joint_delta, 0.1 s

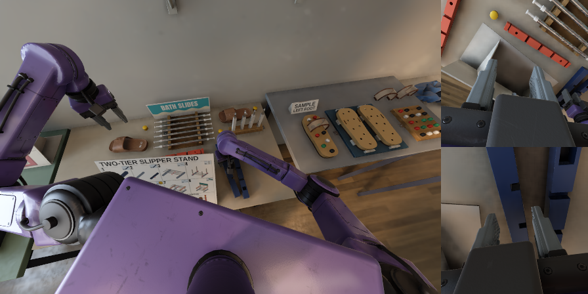R joints 45 6 100 89 -98 -112 78, 375 73 50, 0 0 -100, 59 -81 0, 46. L joints 123 114 78 129 -29 -147 127, 299 460 332, 0 0 -100, 77 -64 0, 46. Torso joints 833. Base. Head 17 63. Camera 110 19 749, 43 13 -89, 30 -96 0

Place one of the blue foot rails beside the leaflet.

R480496497474463533470500 L500501499500499500499500 B500500500 E499500
